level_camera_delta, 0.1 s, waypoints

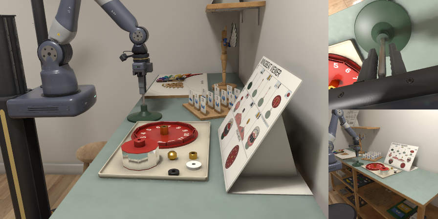R -103 280 1265, 0 100 0, 17 0 99, 22. Base. Camera 398, -1 28 96, 100 5 0

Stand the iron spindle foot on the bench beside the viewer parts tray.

R499500500500500500508 B500500500
